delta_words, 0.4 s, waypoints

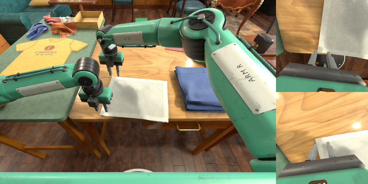R -128 469 524, 1 100 -1, 99 -1 -11, 33. L -156 469 297, 0 100 1, 99 0 -11, 33. Base. Head 0 50. Camera 1296, 0 77 64, 100 0 0

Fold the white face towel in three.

R left 3 down 29 away 1 ccw 1 L right 7 down 27 away 2 B500500500
